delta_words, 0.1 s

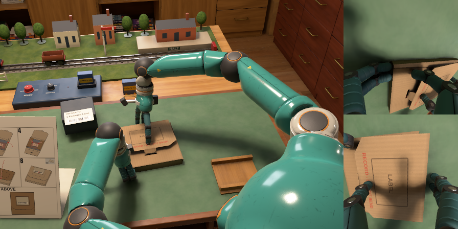R -101 887 959, -5 97 -22, -26 20 94, 124, tips 0 -71 146, 12 70 147, -12 70 147. L -146 905 805, 11 93 34, -30 -30 91, 36, tips 0 28 128, 12 -25 131, -12 -25 131. Base. Camera 920, 0 65 76, 100 0 0

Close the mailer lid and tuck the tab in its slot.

R down 2 near 4 tipaway 1 open 1t500499500i500500500m500500500 L left 1 down 7 near 1 tipnear 1 close 1t500499502i500501500m500501500 B500500500
